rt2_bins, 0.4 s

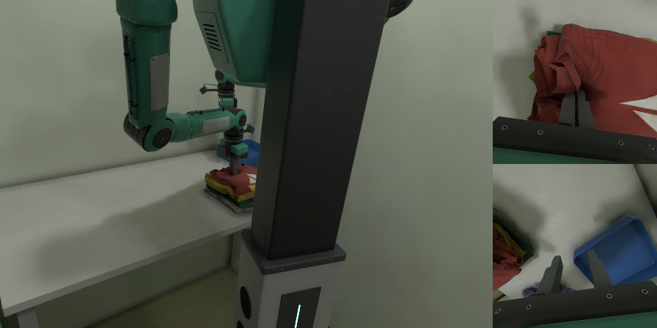R 693 -105 193, -2 -3 -100, 99 -15 -1, 38. L 464 -78 85, 3 -10 -99, -95 -31 0, 2. Base. Camera -621 319 603, 85 -35 -38, -34 -94 9

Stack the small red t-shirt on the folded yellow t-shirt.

0 128 128 128 128 128 128 167 128 128 132 128 128 128 255 128 128 128
